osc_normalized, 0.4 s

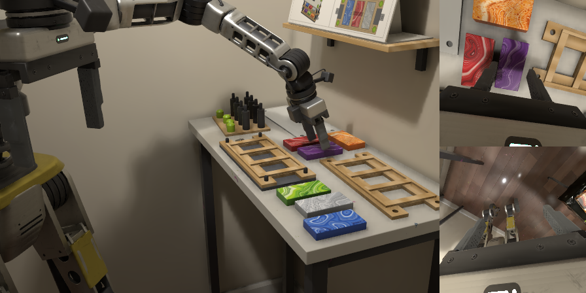R 348 -205 295, 0 0 -100, 0 -100 0, 110. L 510 498 41, 26 22 -94, 65 -76 0, 57. Base. Camera 701 -591 465, -36 86 -37, 93 37 -5

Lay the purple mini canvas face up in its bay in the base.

[0.000, 0.000, 0.000, 0.000, 0.000, 0.000, -1.00, -0.002, 0.001, -0.011, 0.000, 0.000, 0.000, -0.04, 0.000, 0.000, 0.000]
